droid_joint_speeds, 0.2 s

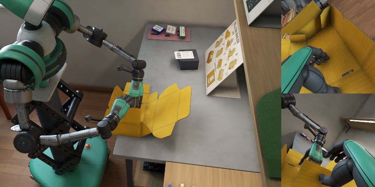R joints 3 28 -9 106 103 -62 -74, 413 -74 946, 18 68 -71, 19 69 70, 45, tips 15 17 124, 21 78 125, 4 78 125, -12 78 122, -28 80 109. L joints 35 33 -49 88 77 -69 -58, 428 73 818, -4 0 -100, 0 100 0, 76, tips 15 -2 125, 21 -92 125, 4 -94 125, -12 -92 122, -27 -92 108. Torso joints 321. Base. Camera 647 -1051 2000, -11 71 -70, 99 15 -1

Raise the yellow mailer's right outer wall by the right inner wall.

[0.08, -0.25, -0.29, -0.19, -0.22, 0.18, -0.13, 0.55, 0.000, 0.000, 0.000, 0.000, 0.000, 0.000, 0.000, 0.000, 0.000, 0.000, 0.000, 0.000, 0.000, 0.000, 0.000, 0.00, 0.00, 0.00, 0.00, 0.00, 0.00, 0.00, 0.36, 0.000, 0.000, 0.000, 0.000, 0.000, 0.000, -0.004, 0.008, 0.001, 0.000, 0.000, 0.000, 0.000, 0.000, 0.000, 0.000, 0.000, 0.000, 0.00]
